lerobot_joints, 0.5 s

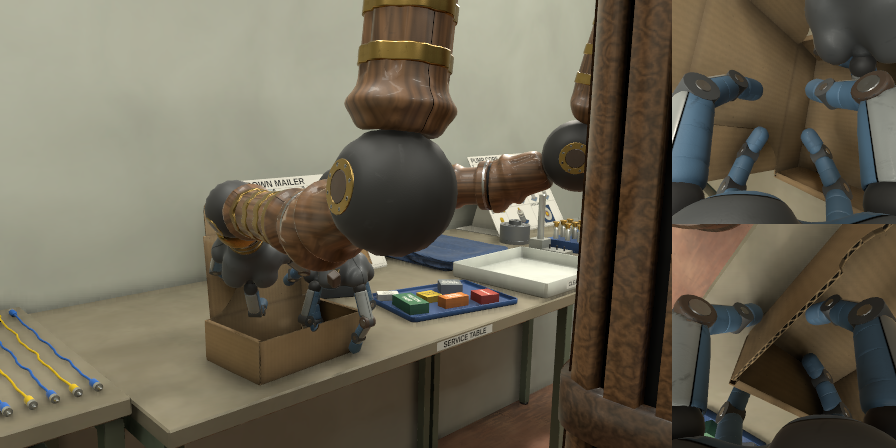R joints -12 6 -10 79 1 -85 23, 547 -61 21, 1 0 -100, 100 -1 1, 72, tips 0 -45 179, 45 1 179, 0 47 179, -45 0 179. L joints -50 -14 36 98 46 -42 42, 612 64 145, 59 -57 -57, -69 -72 0, 66, tips 0 45 179, 45 0 179, 1 -41 178, -44 0 178. Torso joints 640. Base. Camera -329 709 442, 74 -65 -17, -66 -75 0
{"right_j1.pos": -12.0, "right_j2.pos": 6.4, "right_j3.pos": -10.2, "right_j4.pos": 79.1, "right_j5.pos": 1.2, "right_j6.pos": -85.1, "right_j7.pos": 22.9, "right_grip.pos": 37, "right_thumb_x.pos": 0.0, "right_thumb_y.pos": -44.8, "right_thumb_z.pos": 178.7, "right_index_x.pos": 44.7, "right_index_y.pos": 0.6, "right_index_z.pos": 178.7, "right_middle_x.pos": -0.1, "right_middle_y.pos": 46.6, "right_middle_z.pos": 178.8, "right_ring_x.pos": -44.9, "right_ring_y.pos": 0.2, "right_ring_z.pos": 179.0, "left_j1.pos": -49.9, "left_j2.pos": -14.4, "left_j3.pos": 36.3, "left_j4.pos": 97.8, "left_j5.pos": 46.5, "left_j6.pos": -41.9, "left_j7.pos": 41.7, "left_grip.pos": 34, "left_thumb_x.pos": 0.0, "left_thumb_y.pos": 45.1, "left_thumb_z.pos": 179.0, "left_index_x.pos": 44.7, "left_index_y.pos": 0.3, "left_index_z.pos": 178.5, "left_middle_x.pos": 0.5, "left_middle_y.pos": -40.7, "left_middle_z.pos": 178.0, "left_ring_x.pos": -44.4, "left_ring_y.pos": 0.0, "left_ring_z.pos": 178.4, "t1.pos": 639.5, "forward.pos": 0.0, "left.pos": 0.0, "turn_left.pos": 0.0}

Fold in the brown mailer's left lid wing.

{"right_j1.pos": -12.4, "right_j2.pos": 7.7, "right_j3.pos": -10.5, "right_j4.pos": 75.8, "right_j5.pos": 0.9, "right_j6.pos": -84.9, "right_j7.pos": 23.7, "right_grip.pos": 47, "right_thumb_x.pos": 0.0, "right_thumb_y.pos": -45.4, "right_thumb_z.pos": 178.7, "right_index_x.pos": 64.9, "right_index_y.pos": -0.4, "right_index_z.pos": 183.8, "right_middle_x.pos": -3.0, "right_middle_y.pos": 65.8, "right_middle_z.pos": 184.0, "right_ring_x.pos": -45.2, "right_ring_y.pos": 0.2, "right_ring_z.pos": 179.1, "left_j1.pos": -49.1, "left_j2.pos": -18.1, "left_j3.pos": 33.8, "left_j4.pos": 100.6, "left_j5.pos": 46.7, "left_j6.pos": -40.2, "left_j7.pos": 43.4, "left_grip.pos": 37, "left_thumb_x.pos": 0.0, "left_thumb_y.pos": 45.1, "left_thumb_z.pos": 179.0, "left_index_x.pos": 45.0, "left_index_y.pos": 0.3, "left_index_z.pos": 178.6, "left_middle_x.pos": 1.7, "left_middle_y.pos": -46.6, "left_middle_z.pos": 179.1, "left_ring_x.pos": -44.7, "left_ring_y.pos": 0.0, "left_ring_z.pos": 178.5, "t1.pos": 638.4, "forward.pos": 0.0, "left.pos": 0.1, "turn_left.pos": 0.0}
